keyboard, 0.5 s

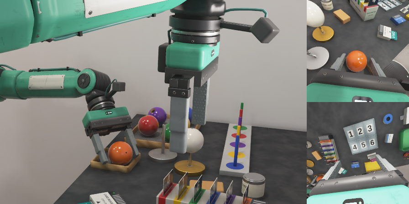R 57 211 613, 0 100 0, -30 0 -95, 110. L -67 446 1074, 38 70 -60, -85 0 -53, 75. Camera 480, 1 28 96, 100 -4 0

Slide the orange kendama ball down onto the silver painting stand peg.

L> r3 i4 j2 z6
